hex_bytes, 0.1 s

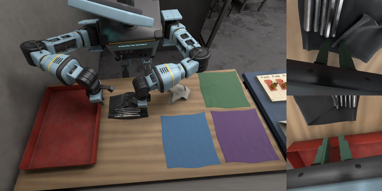R -250 650 350, 0 100 1, 16 1 -99, 20. L -31 730 357, 0 100 0, -5 0 100, 21. Base. Camera 1597, -3 86 51, 100 4 0

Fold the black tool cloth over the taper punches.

800800800800800800D068058037FB800800800D54800800800
